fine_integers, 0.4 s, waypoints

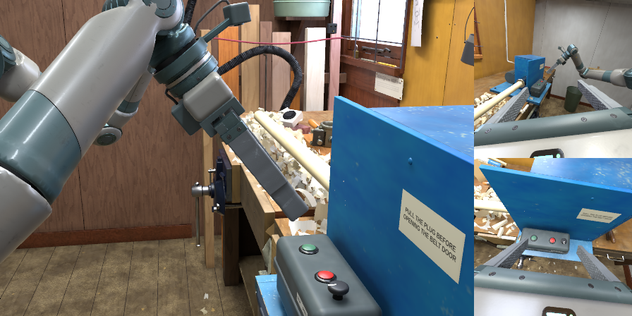R 623 -418 249, 61 0 -80, -1 -100 0, 128. L 500 106 343, 19 -98 -9, -93 -21 31, 128. Camera 490 -973 454, 14 95 -29, 99 -14 0
62314,-41817,24923,29742,-116,10044,12800,49996,10616,34315,15379,-9079,10772,12800

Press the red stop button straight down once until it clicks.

61458,-41826,25402,29803,-89,9956,12800,50070,10606,34268,15380,-9077,10775,12800
